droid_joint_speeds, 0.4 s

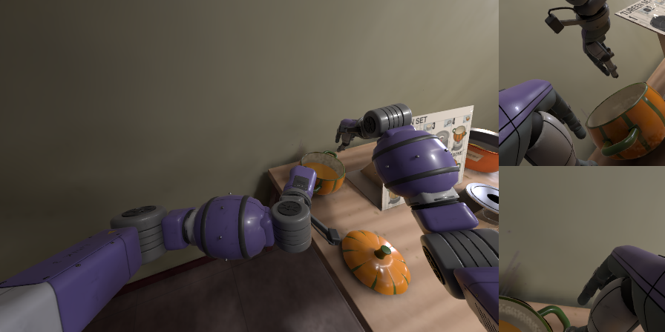R joints 75 29 -24 78 25 -69 19, 703 -275 153, 22 -2 -98, 97 -7 22, 16, tips 15 25 124, 16 69 125, 6 43 75, -10 40 66. L joints 77 12 -80 111 -16 -80 72, 512 -121 126, 54 -14 -83, -79 25 -56, 17, tips 15 -25 125, 15 -70 126, 6 -43 74, -10 -40 66. Torso joints 419. Base. Head 5 43. Camera 173 7 507, 73 7 -68, 9 -100 0

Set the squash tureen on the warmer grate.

[0.38, -0.33, 0.07, -0.81, -0.33, -0.16, 0.60, 0.83, 0.000, 0.000, 0.000, 0.000, 0.000, 0.000, 0.000, 0.000, 0.000, 0.000, 0.000, 0.000, 0.10, -0.05, -0.21, -0.08, -0.15, 0.12, -0.12, 0.82, 0.000, 0.000, 0.000, 0.000, 0.000, 0.000, 0.000, 0.000, 0.000, 0.000, 0.000, 0.000, 0.000, 0.000, 0.000, 0.000, 0.00, 0.00]
